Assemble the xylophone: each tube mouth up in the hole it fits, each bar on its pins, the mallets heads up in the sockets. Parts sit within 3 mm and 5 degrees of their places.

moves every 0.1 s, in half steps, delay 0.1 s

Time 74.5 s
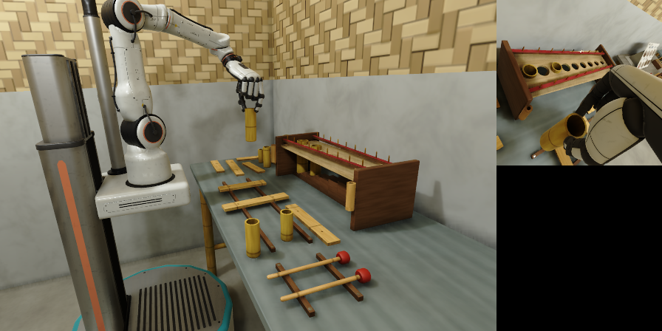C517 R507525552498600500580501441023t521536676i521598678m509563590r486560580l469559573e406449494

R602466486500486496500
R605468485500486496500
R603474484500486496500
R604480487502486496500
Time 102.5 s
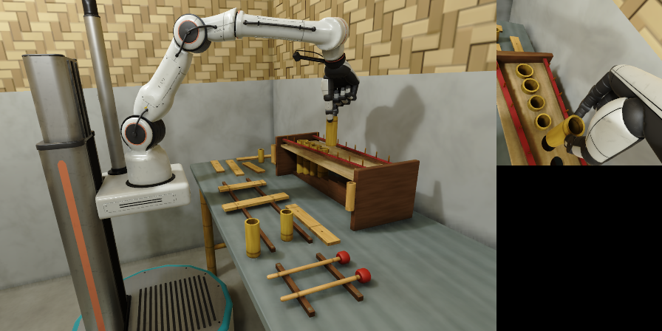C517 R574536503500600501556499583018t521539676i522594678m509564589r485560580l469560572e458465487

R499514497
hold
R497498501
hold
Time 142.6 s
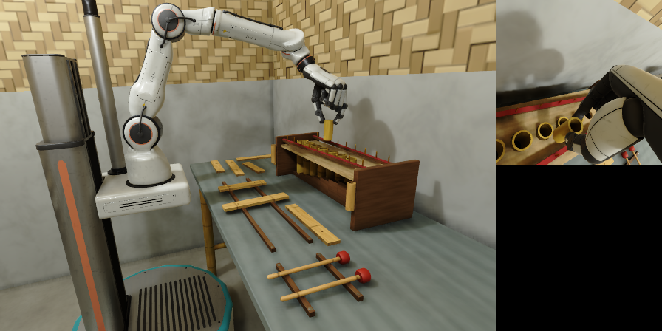C517 R572536495500600500585501447012t522543676i522590677m509563589r485560580l469559573e439455498

R543504397499504497500
R543510397
R544516401
R536526418499502497500
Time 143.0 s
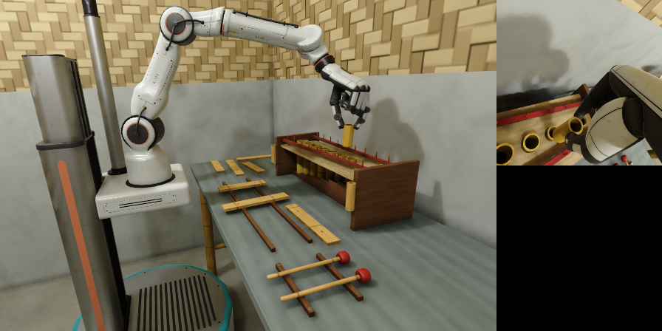C517 R581539473500600501584501445012t522543676i522590677m509563589r485560580l469559573e449459492

R528532436
R516532463
R508528482
R502518496
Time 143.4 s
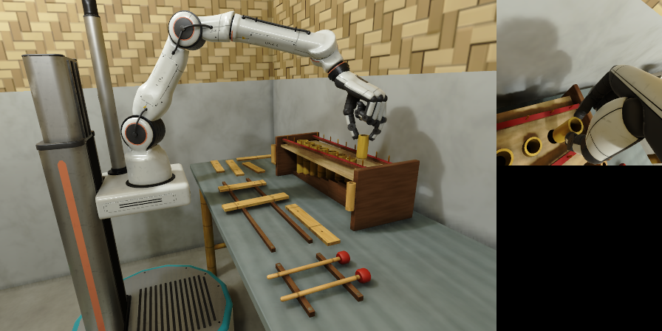C517 R586545463500600501583500445012t522543676i522590677m509563589r485560580l469559573e454462489

hold
hold
hold
hold
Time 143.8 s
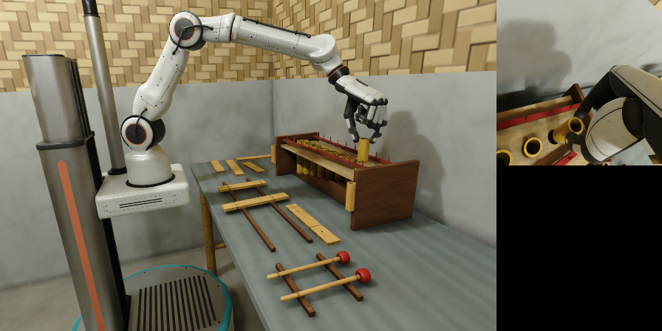C517 R586546463501600500583500445012t522543676i522590677m509563589r485560580l469559573e454462489

R497498501
R497498503
hold
hold
R497498501
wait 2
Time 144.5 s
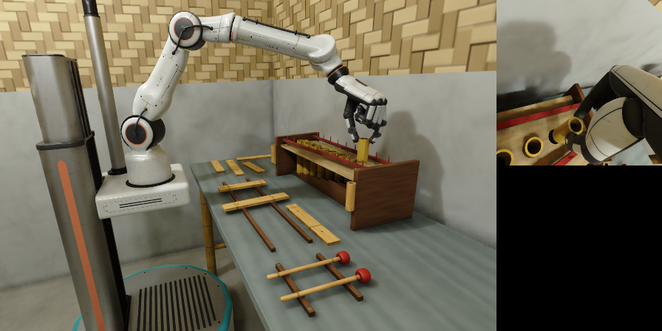C517 R585546464501600500583500445012t522543676i522590677m509563589r485560580l469559573e454462489

R498508499497500497500
R498518499495500496500
R499522502497500497500
R499516502
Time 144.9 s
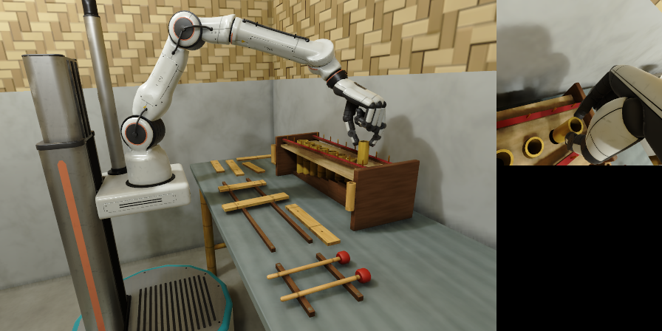C517 R586550463503600498583497445012t522543676i522590677m509563589r485560580l469559573e454462490

R497516501
R497516501
R498520499
R498528499t503522494m500501500r500502499l500500499
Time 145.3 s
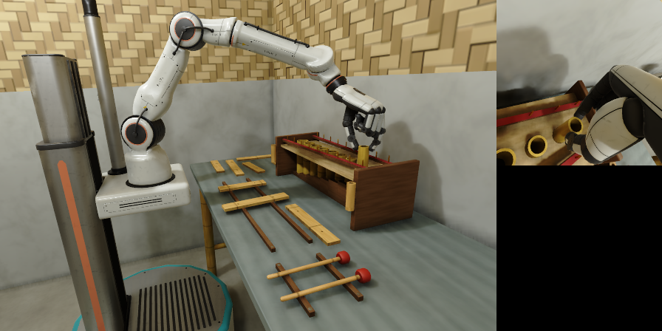C517 R586554464503600498583497445012t522543676i522590677m509563589r485560580l469559573e454463490

R497542501
R497548501
R497540501
R498526499
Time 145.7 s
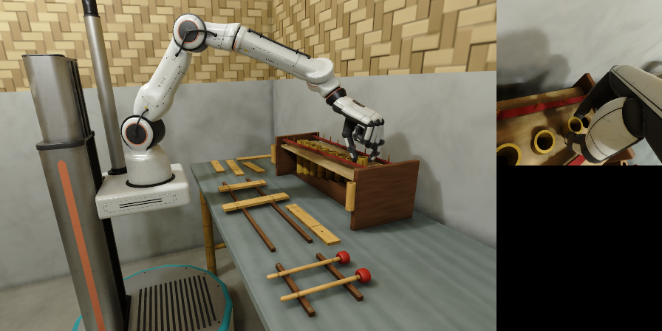C517 R586564464503600498583497445012t522544676i522591677m509564589r486561579l469559572e457464490

R498512499
hold
hold
hold
hold
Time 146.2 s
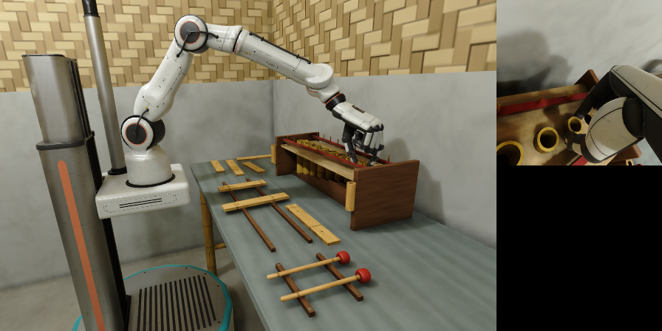C517 R586565464503600498583497445012t523544676i522591677m509564589r486561579l469559572e457465489

Rt501511497i501489497
Rt500500499i500499500
Rt500499500i500501500
Rt500499500i500501500
Rt500499500i500502500
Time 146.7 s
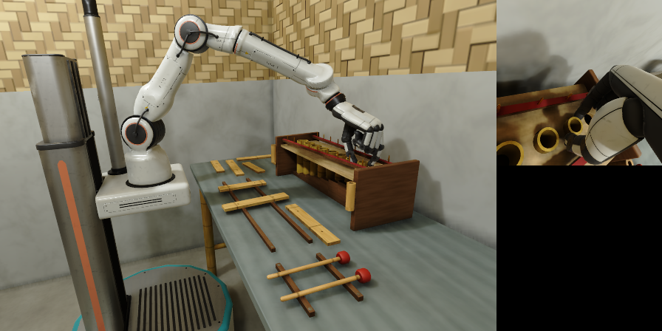C517 R586565464503600498583497445016t522541676i522593678m509564589r486561579l469559572e457465489

Rt500498500i500502500
Rt500498500i500502500
Rt500497500m500499504r500499502l500499502
Rt500497500i500501500m500499508r501495505l502496504
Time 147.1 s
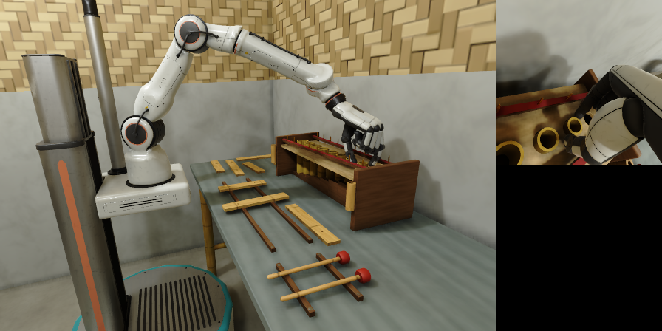C517 R586565464503600498583497445019t522539676i522595678m509564590r486561580l468559572e457465489

Ri500501500m500498506r500499507l501499506
Rt499498500i499501500m500497507r500499505l501499504
Rm500498506r499502506l501499508
Rm500499505
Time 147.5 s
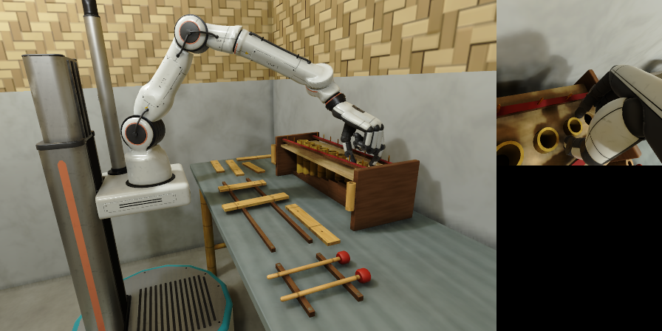C517 R586565464503600498583497445021t521536676i521597678m509560600r486559588l470556580e457465489

R497490501m500500503r500500503
R497476501t500500501m500501503r500499502
R498458499l500500501
R498446499m500501502r500499502
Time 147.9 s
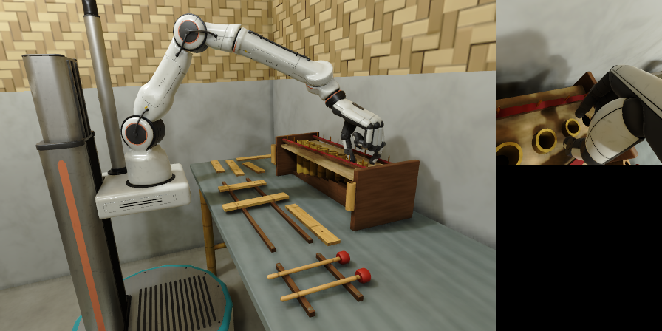C517 R586561464503600498583496445022t521536677i521597678m509560603r486559592l470555584e456464490

R498444504m500501502
R495452511r500499501
R490464528t500497500i500503500r500499501
R481472553
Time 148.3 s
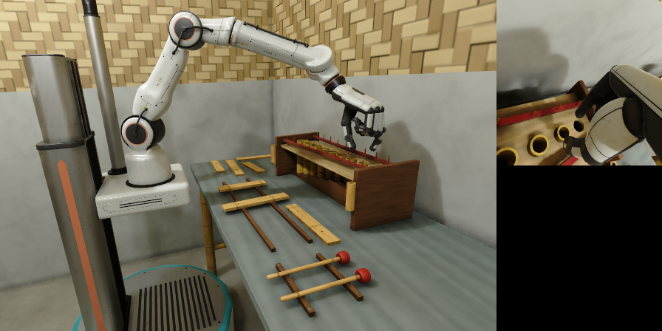C517 R585551466503600498583496445023t521535677i521598678m509561605r486558593l469555585e453462491

R473476576
R468484591
R466488601
R465492605
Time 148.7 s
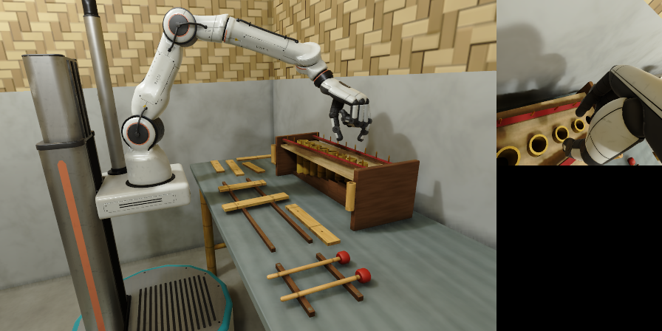C517 R579547485504600498583496445026t521533677i522600678m509562605r486557594l470555585e446458497

R465496603501498503500
R464498606501496503500
R465498605503496503500
R465498605
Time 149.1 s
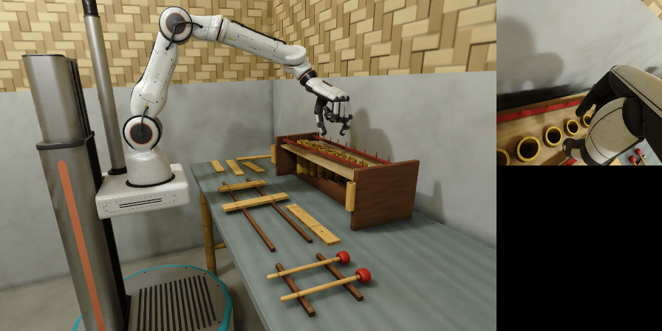C517 R572547508503600498584496446026t521533677i522600678m509562605r486557594l470555585e442456502

R465500603501496503500
R465502605
R465502603
R465502605504498502500
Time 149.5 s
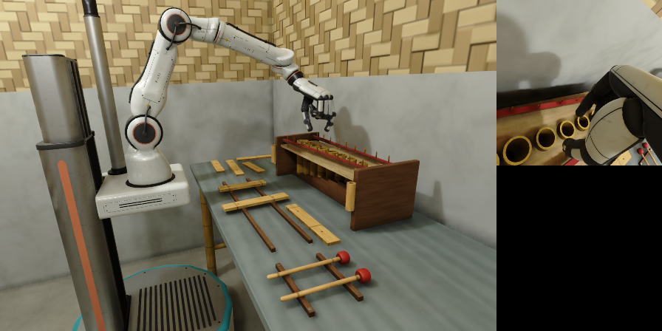C517 R565547530503600498585496447026t521533677i522600678m509562605r486557594l470555585e440456508

R465504603
R465502603
R465504605501496503500
R464504600
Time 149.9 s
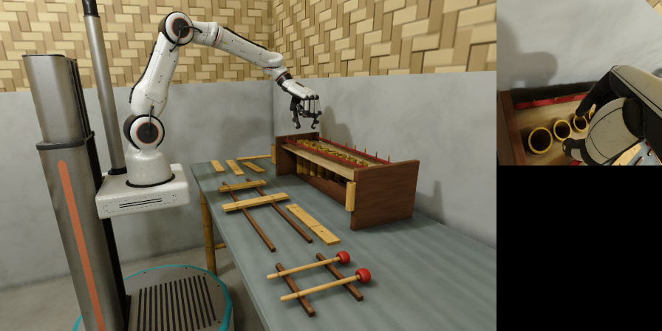C517 R558548553502600498586497448026t521533677i522600678m509562605r486557594l470555585e440458515

R466506601
R466508601504498502500
R465512603504496502500
R464514600
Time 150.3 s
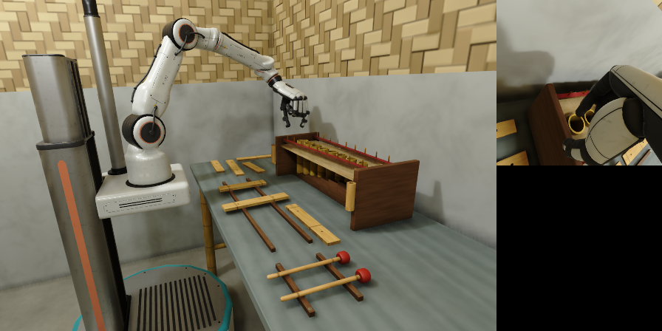C517 R551550576502600499586498450026t521533677i522600678m509562605r486557594l470555585e441461524

R465516598501496503500
R467520599
R468526597502496501500
R466532597
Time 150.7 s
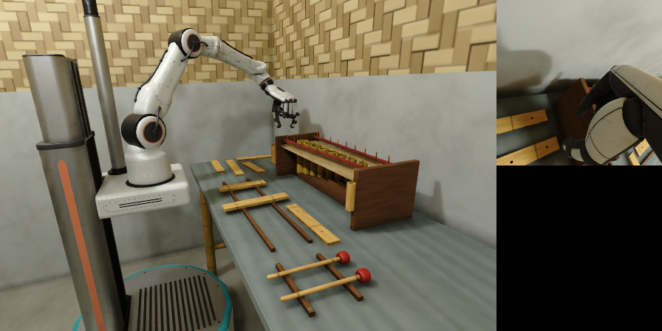C517 R543555598501600498588498452026t521533677i522600678m509562605r486557594l470555585e443468536

R468538591
R471548590
R473558580
R475572572
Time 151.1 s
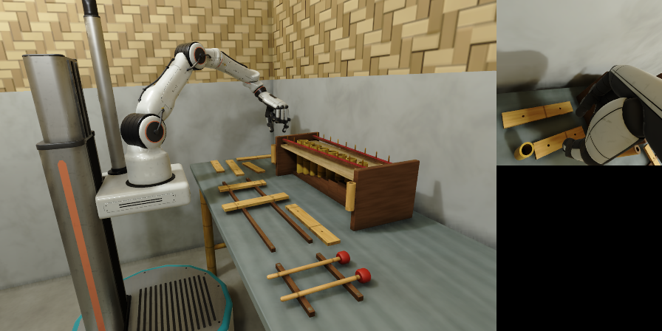C517 R537565618501600498588498452026t521533677i522600678m509562605r486557594l470555585e445479549

R481574553
R488572532
R494560515
R498542504
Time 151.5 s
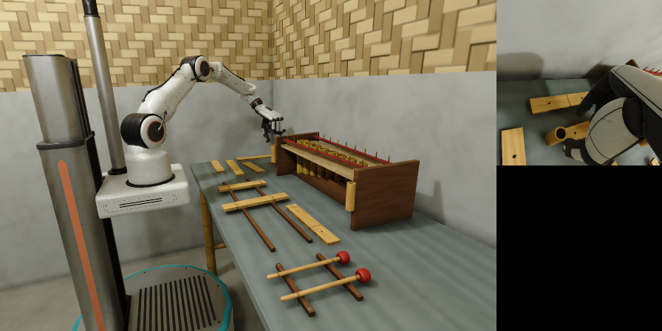C517 R534581627501600498588499452026t521533677i522600678m509562605r486557594l470555585e447488556

R498522499
hold
R499498497502500501500
hold
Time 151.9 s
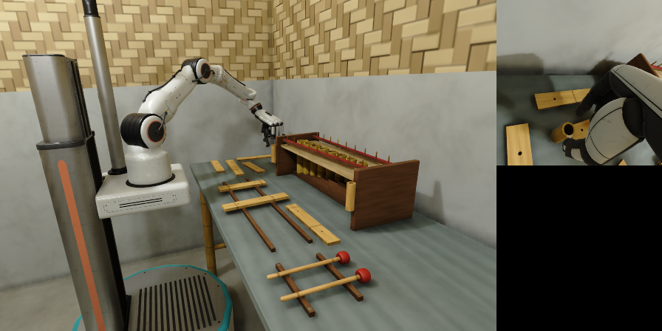C517 R534584627500600499588499452026t521533677i522600678m509562605r486557594l470555585e447489557

hold
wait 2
R502496495
hold
hold
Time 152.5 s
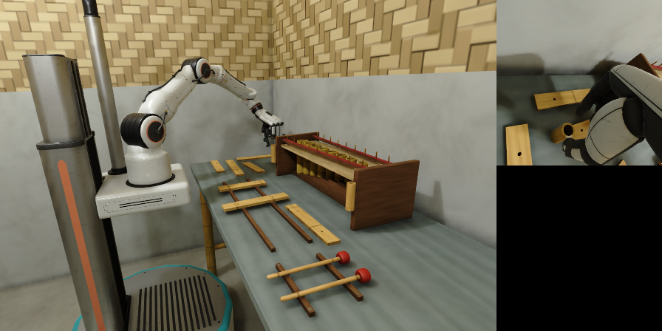C517 R535584626500600499588499452026t521533677i522600678m509562605r486557594l470555585e447489556

hold
R496508498t500503500
R496516498t501509498i501494499m500500499r500500499l501500499
R499524497t500503500i500498500m500500501r500500501l501500500
R499524497t500505499i500496499m499500500r500500499
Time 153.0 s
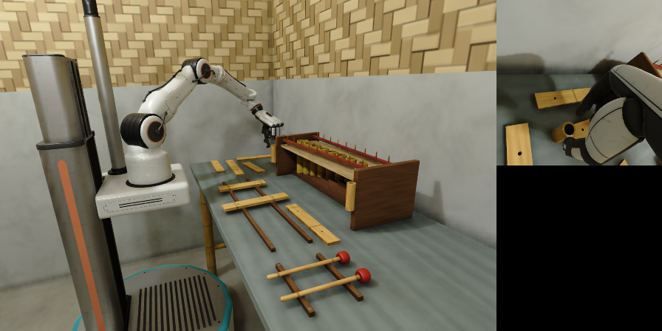C517 R534587627500600499588499452019t522539676i522597678m509561605r486557593l470555584e448490557

R497524497t501512498i501489498m500500497r500500497l500501497
R499516497t500501500i500499500m500501500r500499500l500501500
R499508497t499494501i499503501r500500502l500500501
Rt499491501i498505501r500500502
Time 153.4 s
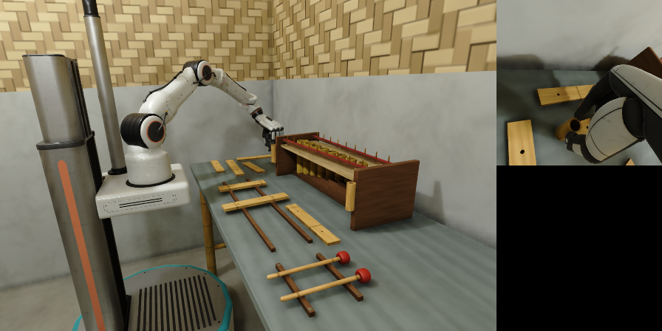C517 R534592626500600499588499452014t522543676i522594677m509562604r486557592l470556583e448491558

Rt500495501i499502501m500500501
Rt500503500i500498500
Rt500510500i500492500
Rt500506500i501488500
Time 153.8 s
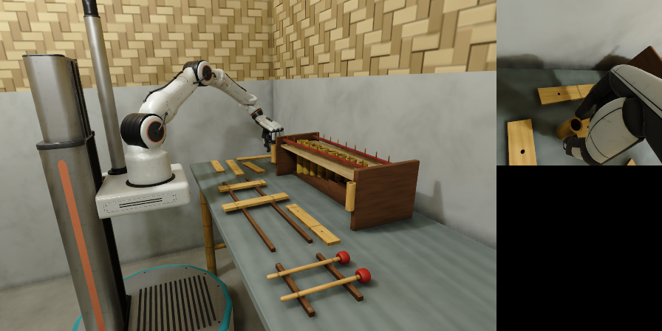C517 R534592626500600499588499452019t521538677i521596678m509562605r486557594l470556585e448491558

Rt500505500i500495500
Rt500504499i500496499
Rt502514496i502488496m500500497r500501497l501500497
Rt502522493i503479493m500499495r500500496
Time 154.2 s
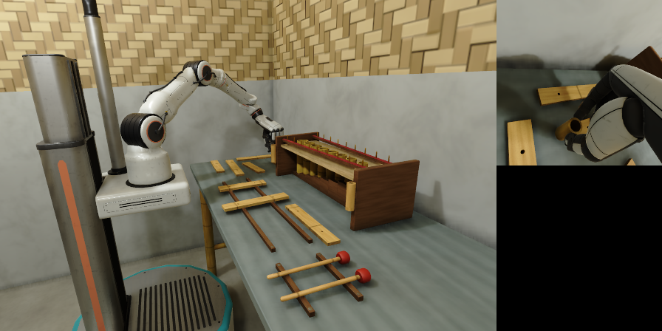C517 R534592626500600499588499452012t521543677i522590678m509562605r486557594l470556585e448491558

Rt502525492i504476492r500500496l501501496
Rt502525492i504475491m500500495r500500496l501501496
Rm500500495r500500496
Rm500500496r500501496l500501497
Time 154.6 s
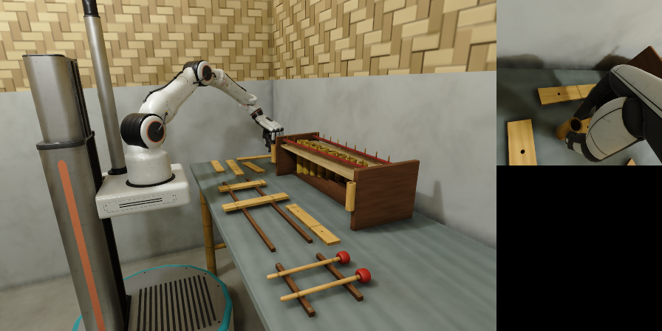C517 R534592626500600499588499452009t521545676i522589678m509562599r486557588l470557579e448491558

Ri504476492m500500496r500501496l500501497
Rm500500496r500501496l500501497
R499494497m500500496r499501496l500501497
R499482497m500501496r499501497l500501497
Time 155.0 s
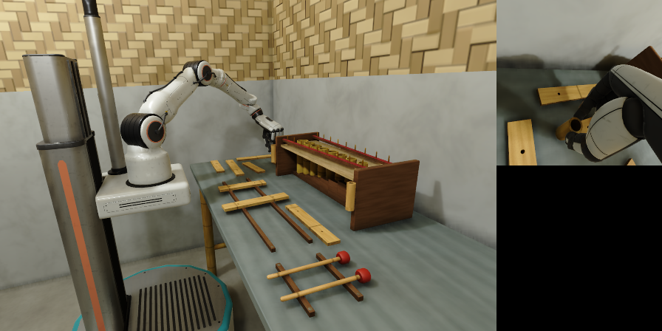C517 R534592626500600499588499452010t521545676i522589678m510562593r486558583l470558575e448491558

R499464497
R499440497m500502498r500502498l500501498
R501422494
R504404482
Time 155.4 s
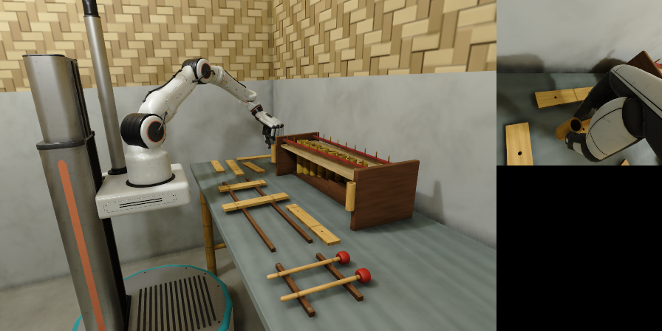C517 R534583626500600500588499452010t521545676i522589678m510564590r486560580l469559572e447487555

R508396471
R513396456
R517404442
R520416430
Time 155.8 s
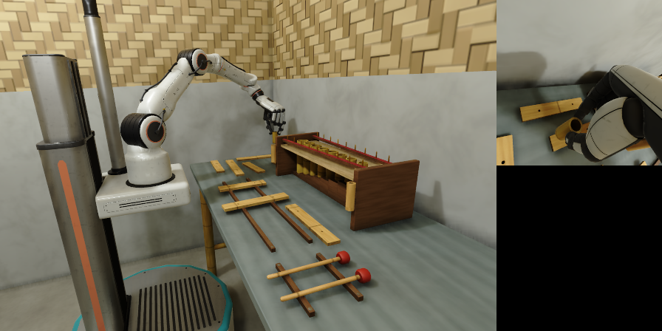C517 R537561619501600500588499452011t521545676i522589678m510564590r486560580l469560572e444477547

R525424419
R527436409
R528446403
R529456399500498500500
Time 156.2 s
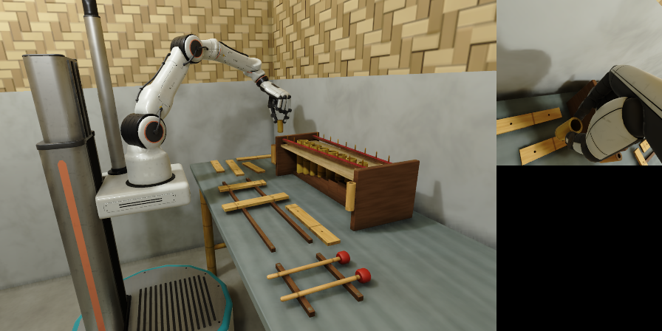C517 R542546601500600500588500452011t521545676i522589678m510564590r486560580l469560572e442466534

R531464396
R534470395498498499500
R533476392
R533482392498498499500
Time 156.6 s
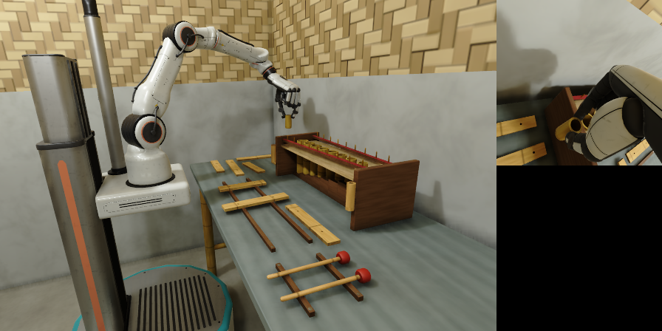C517 R549539579500600500589500454011t521545676i522589678m510564590r486560580l469560572e439459522

R533486392
R533490392498498499500
R531494391
R533498392
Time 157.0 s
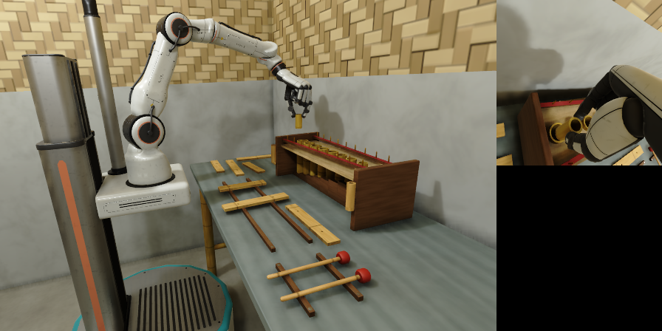C517 R557537556500600500590500456011t521545676i522589678m510564590r486560580l469560572e437456512

R533498392
R533500390499498497500
R533500392
R531502391
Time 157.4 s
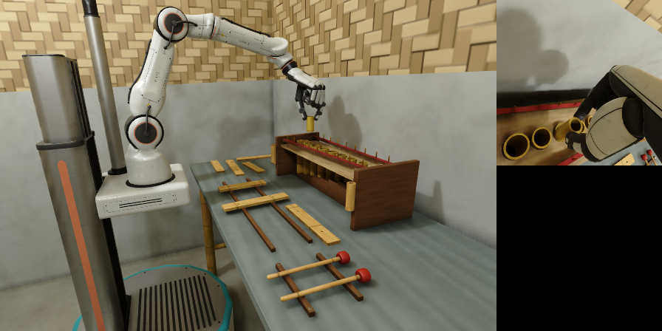C517 R564538533500600500590500457011t521545676i522589678m510564590r486560580l469560572e437455505

R533500390498500499500
R533500392
R533502392
R532502394499498497500
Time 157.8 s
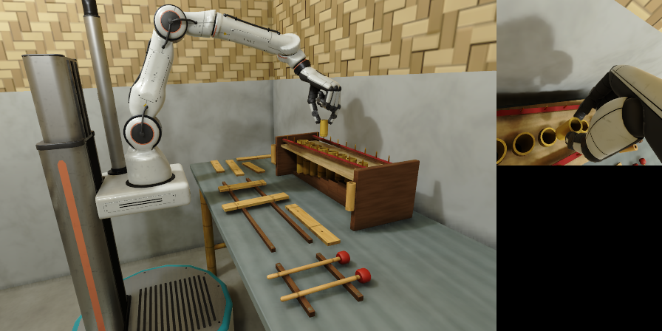C517 R571538509500600500590500457011t521545676i522589678m510564590r486560580l469560572e439455500

R533502392
R533502392
R534502395
R532502394498498499500
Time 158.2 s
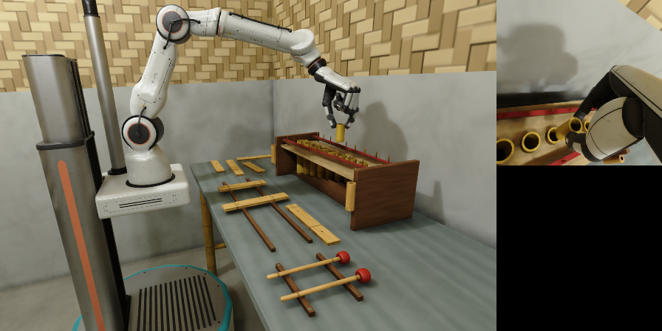C517 R578539486500600500591500458011t521545676i522589678m510564590r486560580l469560572e445457494

R532504394
R532508394499498497500
R531516400
R525524413
